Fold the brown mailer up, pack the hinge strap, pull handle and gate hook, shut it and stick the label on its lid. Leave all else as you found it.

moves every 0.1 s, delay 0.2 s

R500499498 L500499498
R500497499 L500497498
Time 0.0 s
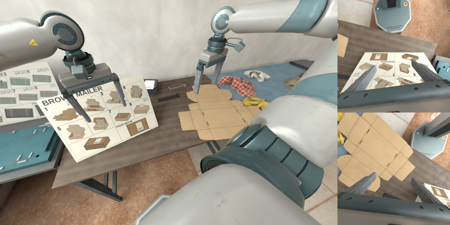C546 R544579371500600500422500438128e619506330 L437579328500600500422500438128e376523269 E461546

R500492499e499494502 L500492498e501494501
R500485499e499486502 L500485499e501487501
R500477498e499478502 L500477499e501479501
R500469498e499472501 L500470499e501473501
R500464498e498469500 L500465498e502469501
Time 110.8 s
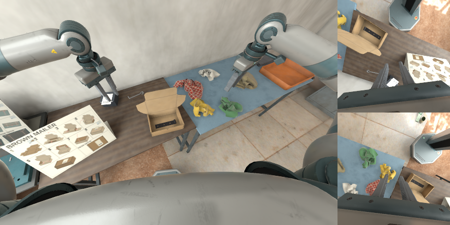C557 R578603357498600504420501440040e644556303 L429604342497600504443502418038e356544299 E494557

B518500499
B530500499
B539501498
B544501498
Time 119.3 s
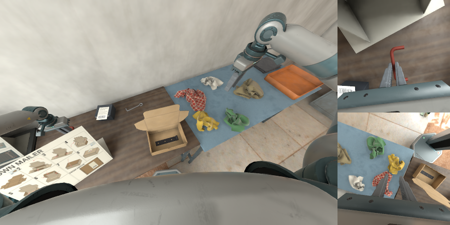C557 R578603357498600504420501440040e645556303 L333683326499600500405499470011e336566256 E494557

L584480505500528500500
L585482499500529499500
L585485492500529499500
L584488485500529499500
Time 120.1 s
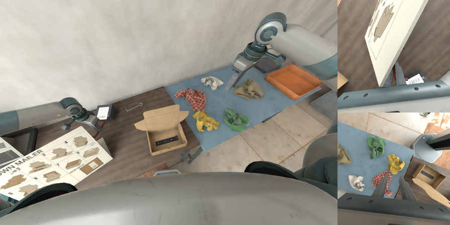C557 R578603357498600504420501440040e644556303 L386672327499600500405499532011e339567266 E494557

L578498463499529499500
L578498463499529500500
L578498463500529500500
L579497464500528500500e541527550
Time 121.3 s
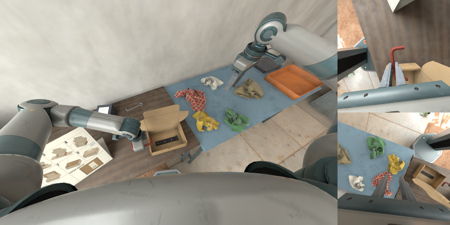C557 R578603357498600504420501440040e644556303 L461672300499600500468500595011e379589308 E494557

L572506524
L560506523
L540503517
L521501509
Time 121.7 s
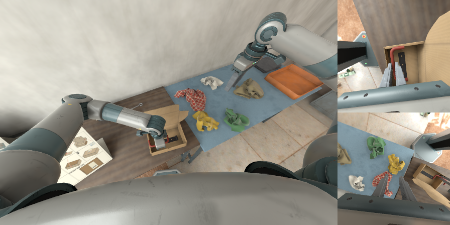C557 R578603357498600504420501440040e644556303 L486674305499600500472500596011e404595319 E494557

hold
hold
hold
hold
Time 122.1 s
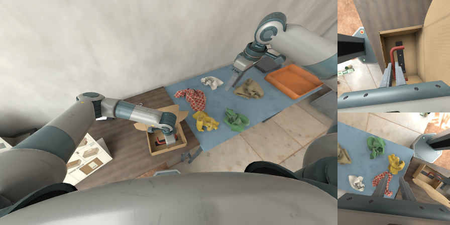C557 R577603357498600504420501440040e643556303 L497675309500600500472500596011e414595322 E494557

hold
L500499499
L499499499
L498500499
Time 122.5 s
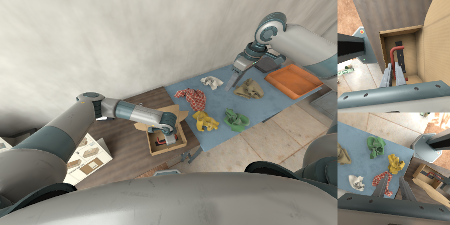C557 R577603357498600504420501440040e644556303 L497675309500600500472500596011e414595322 E494557

hold
hold
hold
L498514499
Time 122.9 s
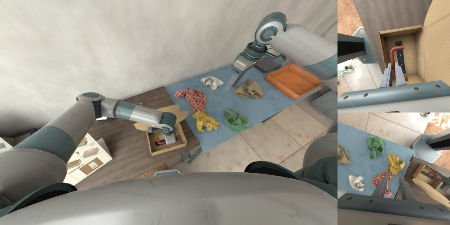C557 R577603357498600504420501440040e644556303 L497675309500600500472500596011e414595322 E494557

L498530499e499518490
L498542498
L498545499
L499540499
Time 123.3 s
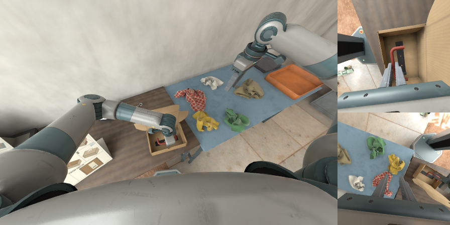C557 R577603357498600504420501440040e644556303 L496681309500600500472500596011e414597321 E494557

L499534499
L499526499
L499520499500501500510
L499512499500501500509
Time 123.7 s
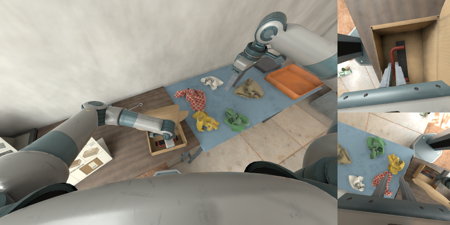C557 R577603357498600504420501440040e644556303 L496693309500600500472500596011e415604317 E494557

hold
hold
hold
L499500499
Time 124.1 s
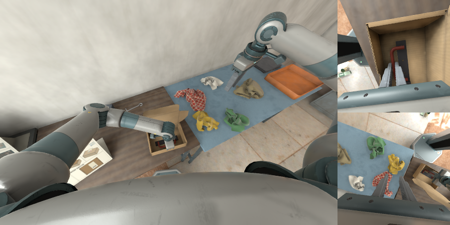C557 R577603357498600504420501440040e644556303 L496698309500600500473500596018e415606315 E494557

hold
hold
hold
hold
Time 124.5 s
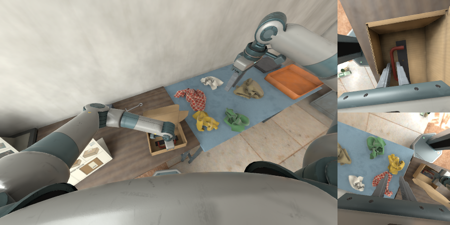C557 R577603357498600504420501440040e644556303 L496698309500600500473500596020e415606315 E494557

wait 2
L498476499
L498453499500499500500e494480511
L499431499500493499500
L499422499500485500500
L497419499500474500500
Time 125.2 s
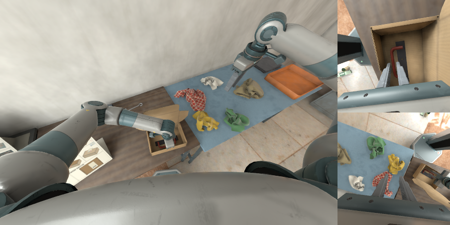C557 R577603357498600504420501440040e644556303 L496690309500600500473500596020e414604317 E494557

L494419499500465500500
L482425500500459500500
L468431502500456500503e470481500
L452442504500455501500
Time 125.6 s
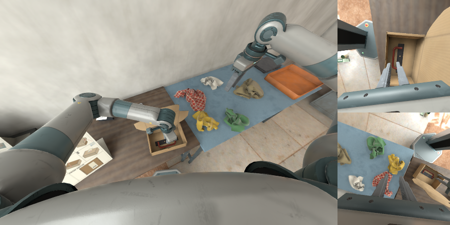C557 R577603357498600504420501440040e644556303 L495665310501600500447500585020e411595321 E494557

L441450505500454501500
L433459506499454500500
L429465507499454500503e428466477
L426469508499454500500e426463470
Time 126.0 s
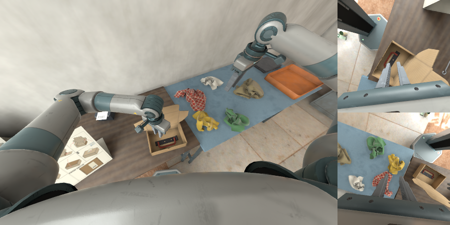C557 R577603357498600504420501440040e644556303 L481647311500600501414500550023e400589320 E494557

L426472511500455501500e428463465
L427477516500455501500
L429484523500455501504
L434495534500455500500
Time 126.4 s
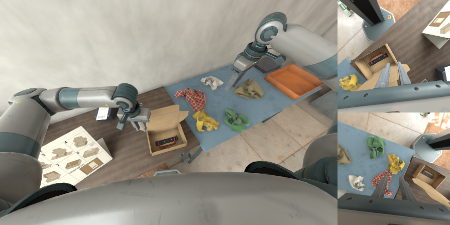C557 R578603357498600504420501440040e644556303 L459637314501600500400501502026e377579311 E494557

L442507544500455500500
L454520553500455500500
L465529559500455501504
L476536563500455501500
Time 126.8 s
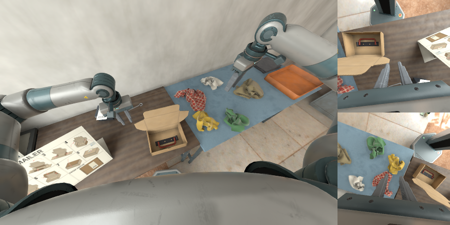C557 R578603357498600505420501440040e644556303 L439636326501600500411500455030e360574298 E494557

L483540564501455501500
L488543564501456501500
L489544564502456501503
L490544563501456501500
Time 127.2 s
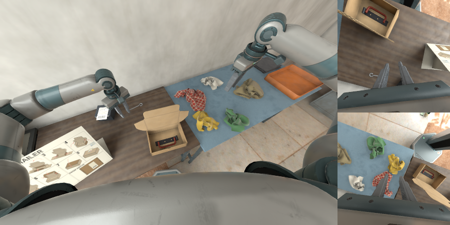C557 R578603357498600504420501440040e644556303 L431647345500600499443499418034e360578296 E494557

L491544564502455501500
L491544564502455500500
L491544564502455500500
L491546563502455500500
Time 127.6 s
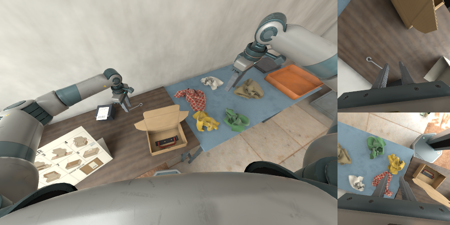C557 R578603357498600505420501440040e644556303 L427661366500600499489499401037e369585302 E494557

L492547560501457501500
L494548549501464501500
L496545536501473501500
L498533520502483501500
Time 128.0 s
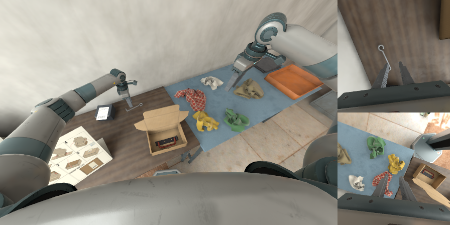C557 R578603357498600505420501440040e644556303 L424676386501600499537498407037e383592310 E494557

hold
L501507502
hold
hold
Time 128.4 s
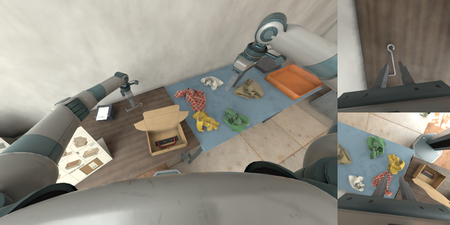C557 R578603356498600504420501440040e644556302 L423686392500600499554499416037e395595314 E494557

hold
hold
hold
L500499499
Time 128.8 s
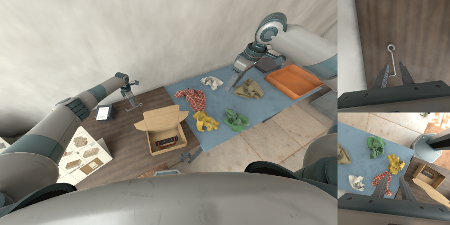C557 R578603357498600504420501440040e644556303 L423686393500600500554500416037e396596315 E494557

L500498499
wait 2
L500511500
L500523501
L500531501
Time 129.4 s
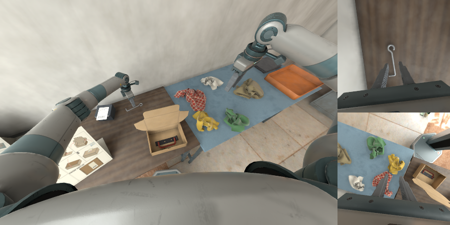C557 R578603357498600504420501440040e644556303 L423686393500600500554500416037e396596315 E494557

L500530500
L500525500
L500520498
L499512498
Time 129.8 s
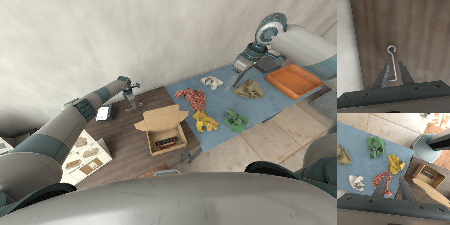C557 R578603357498600504420501440040e644556303 L423695394500600500554500416037e402598316 E494557

L499506498
hold
L499499499500500500463
hold
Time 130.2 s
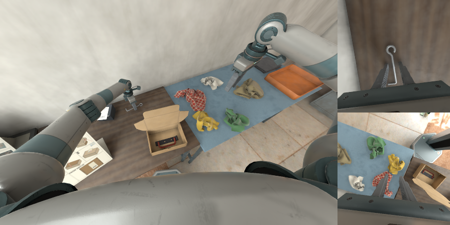C557 R578603356498600504420501440040e644556303 L423700394500600500554500416037e405600316 E494557

hold
hold
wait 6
L499480492
L499464483501501500500
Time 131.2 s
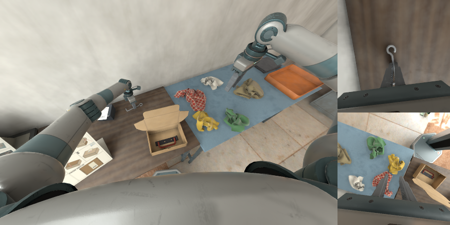C557 R578603356498600504420501440040e644556303 L423700394500600500554500416007e406600316 E494557

L497460467502502501500
L497467451502503501500
L497476437502504501500
L497481426502504501500
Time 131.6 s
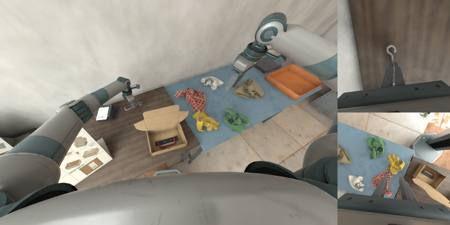C557 R578604356498600504420501440040e644556302 L423692390499600501554501416007e395599312 E494557

L497483418502504501500
L496484413503505501500
L496484410503505501500
L496484409503505501500
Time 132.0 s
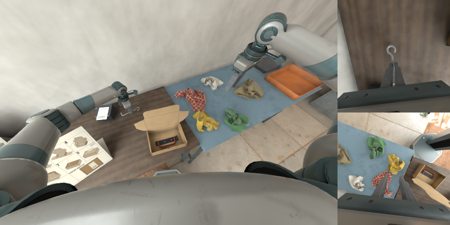C557 R578603357498600504420501440040e644556303 L422685370497600505550506414007e375598299 E494557

L498484409502505501500
L500484410502505501500
L507484413503505501500
L521485417503505501500
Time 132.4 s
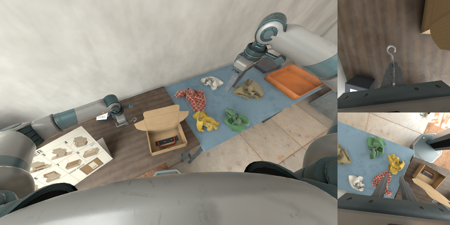C557 R578603357498600504420501440040e644556303 L421680343496599510545510411007e360597283 E494557

L539487429503505502500
L559490448503505502500
L574494469503505502500
L583497489503505502500
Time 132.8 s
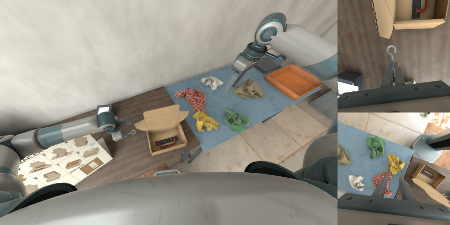C557 R578603357498600504420501440040e644556304 L426676317495599514540514409007e354597272 E494557

L587499502504505502500e576542551
L588499509504505501500e581524562
L588499512504505501500e583501574
L588500513504505501500e586481581
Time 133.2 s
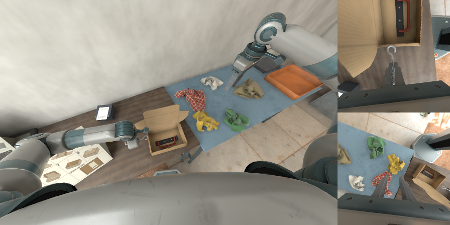C557 R578603357498600504420501440040e644556303 L450675311494598517534518408007e371612283 E494557

L584500513504505501500e587473574
L576500512504505501500e582473560
L561500509e566482539
L538499505502502500500
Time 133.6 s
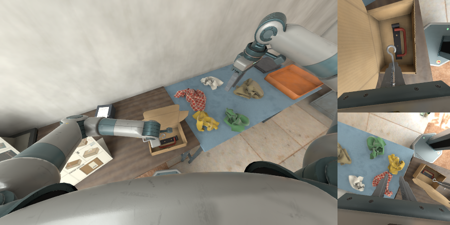C557 R578603357498600504420501440040e644556303 L478675315493597522529523407007e399610306 E494557

hold
hold
hold
hold
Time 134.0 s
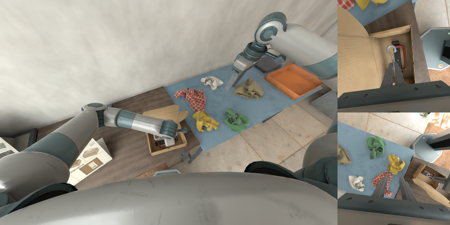C557 R577603357498600504420501440040e643556303 L493675317493597525526526407007e415606316 E494557

L500499499
hold
hold
L499500499
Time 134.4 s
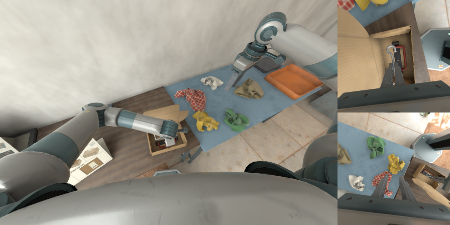C557 R577603357498600504420501440040e644556303 L494675317493597525526526407007e415606316 E494557

L499500499
hold
hold
L497514507
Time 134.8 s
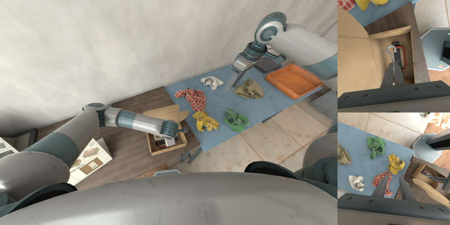C557 R577603357498600504420501440040e644556303 L494675317493597525526526407007e415606316 E494557

L495528515
L493541520
L493544520
L494541516
L495534513
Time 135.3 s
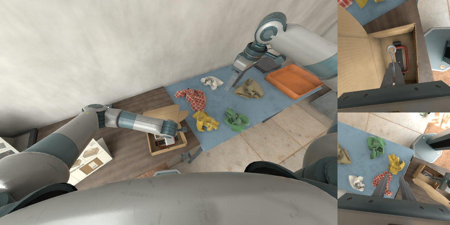C557 R577603357498600504420501440040e644556303 L493682321493597525526526407007e414607315 E494557

L496527508
L497520505501500500510
L498512503500500500509
L499506501
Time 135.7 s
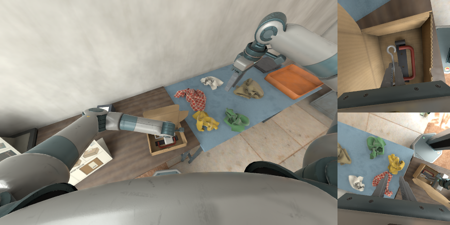C557 R577603357498600504420501440040e644556303 L492694326493597525526526407007e414611312 E494557

hold
hold
L499503500501500500500
hold
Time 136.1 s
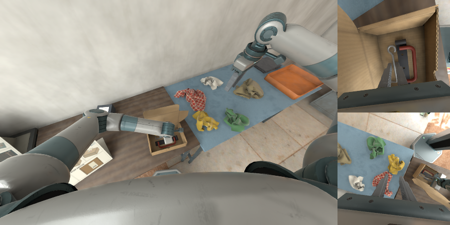C557 R577603357498600505420501440040e644556304 L491697327493597524526525407016e414612312 E494557

hold
hold
L501480495
L502457489
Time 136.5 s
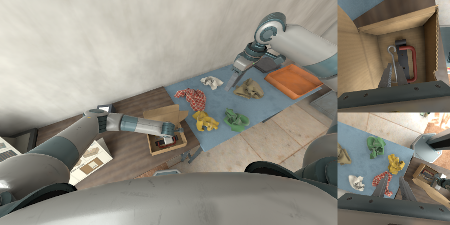C557 R577603357498600504420501440040e644556304 L491697327493597524526525407016e414612312 E494557

L502432484500503500500
L498419482499508501500
L486416485498516502500e485453525
L474416490498522504500e474442526
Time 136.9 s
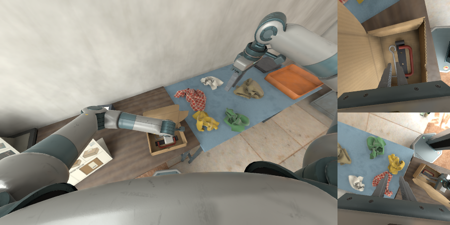C557 R577603357498600504420501440040e644556303 L492684323493597525525526407016e413608313 E494557

L464418495497527505500
L458419497497529505505
L455420498496530505500
L454420498496530505505
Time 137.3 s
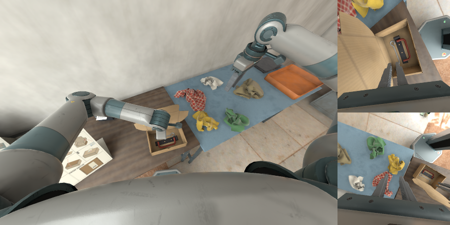C557 R577603357498600504420501440040e644556303 L485658321496597524502524403017e406593321 E494557

L452422499496530505500
L449424501496530505504
L442432505496529505500
L434440509497527504505
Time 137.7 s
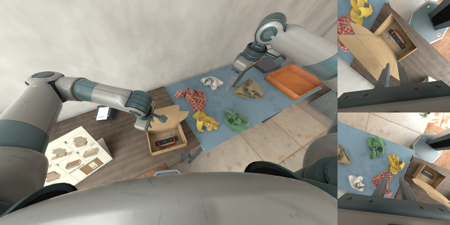C557 R578603357498600504420501440040e644556303 L471634321499598522469520407030e391570323 E494557

L427449512498519503500e425450445
L424454512499511502504
L427459510
L436463507
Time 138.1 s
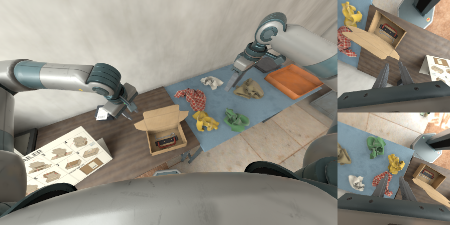C557 R578603357498600504420501440040e644556303 L451615325500598519445516418039e369551312 E494557

L456474503
L476485501
L491494500
hold
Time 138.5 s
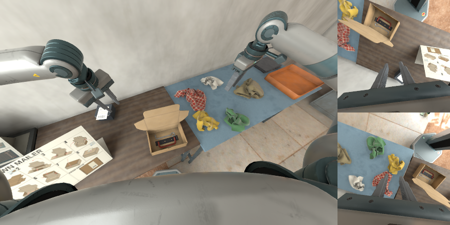C557 R578602357498600505420501440040e645556304 L432604327500598518443515419039e351542293 E494557

hold
hold
B499500500
B494497503
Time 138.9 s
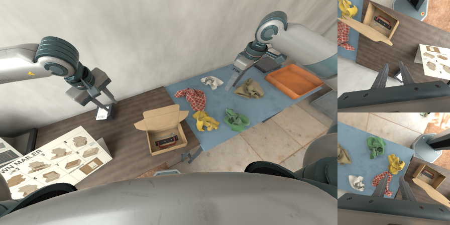C557 R578603357498600504420501440040e644556303 L431603327500598518443515419039e350541291 E494557

B483492508
B470486514
B459480519
B451476523
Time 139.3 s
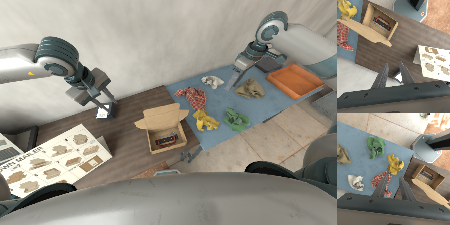C557 R578603356499600504420501440040e645556302 L431603326500598518443515419039e351541291 E494557

B446473526
B443472527
B444472527
B448474526
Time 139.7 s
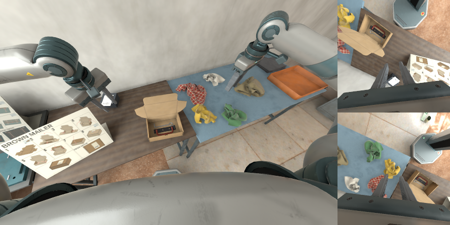C557 R578602356498600505420502440040e644556305 L431602327500598519443515419039e349541296 E494557

B454477523
B462482519
B472487514
B484493508
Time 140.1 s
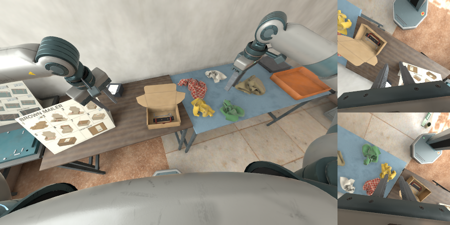C557 R578602357498600505420501440040e643556306 L431603328500598519443515419039e349541295 E494557

hold
hold
hold
hold
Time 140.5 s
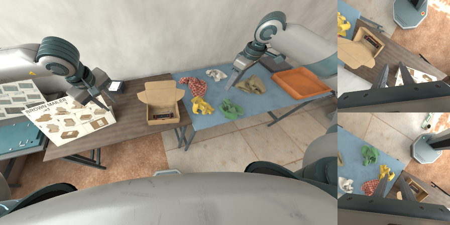C557 R577603358498600505420501440040e643556305 L431603328500598519443515419039e349542292 E494557

hold
hold
hold
hold
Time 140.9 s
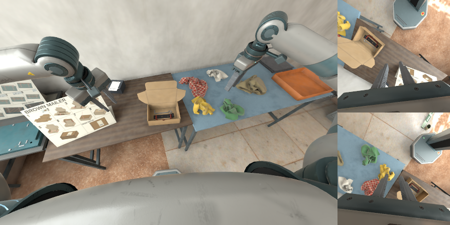C557 R578602357498600505420501440040e644556303 L431603327500598518443515419039e350541291 E494557

hold
hold
hold
hold
